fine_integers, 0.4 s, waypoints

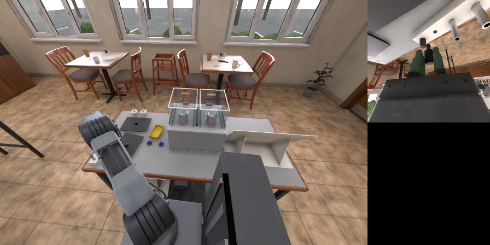R 552 -421 867, 31 -13 -94, 38 93 0, 20. Base. Head -83 43. Camera -50 84 1529, 9 -73 -68, -99 -12 0
55204,-42057,86667,5388,27488,-927,2045,0,0,0,-14510,7500

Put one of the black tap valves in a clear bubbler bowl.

44723,-47648,95187,8851,26858,-1335,0,12,0,-2,-14507,7499
